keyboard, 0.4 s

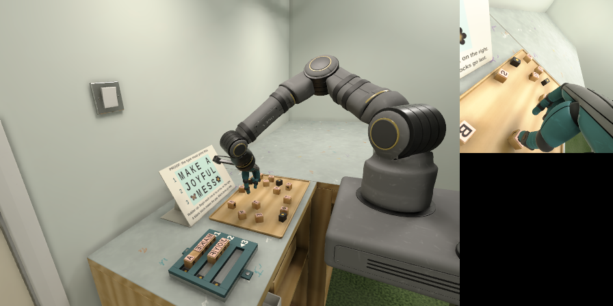R 49 379 743, -1 100 -1, 60 1 80, 19, tips 13 18 104, 12 62 105, 5 37 62. Base. Camera 452, -2 31 95, 100 7 0

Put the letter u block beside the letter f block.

> d42 f5 w93 i1 e34
